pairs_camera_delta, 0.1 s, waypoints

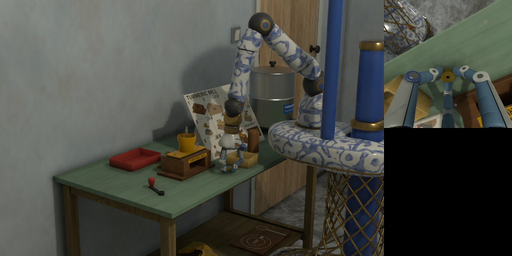R 140 161 2222, -9 97 24, -99 -10 3, 21, tips 0 -20 146, 16 9 146, -15 9 146. Base. Camera 750, 0 -97 -26

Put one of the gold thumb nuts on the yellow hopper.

position x=-18 y=-54 z=-24 grip=-15 thumb thumb_x=+0 thumb_y=+8 thumb_z=-3 index index_x=-11 index_y=-6 index_z=-5 middle middle_x=+11 middle_y=-6 middle_z=-6 | base forward=+0 left=-1 turn_left=+0.0
